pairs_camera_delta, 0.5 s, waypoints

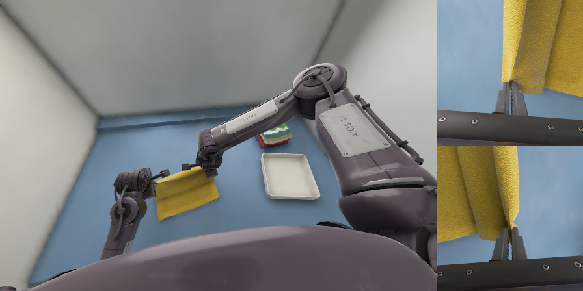R -55 102 683, -13 28 95, -32 -92 23, 5. L -282 169 628, -13 28 95, 33 92 -23, 3. Base. Camera 690, 0 -59 -80

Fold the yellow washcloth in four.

R: position x=-12 y=-27 z=+15 rotation rx=-7.8 ry=+2.2 rz=-1.7 grip=+1 | L: position x=-12 y=-28 z=+15 rotation rx=-7.6 ry=+2.4 rz=-1.7 grip=+2 | base forward=+0 left=+0 turn_left=+0.0
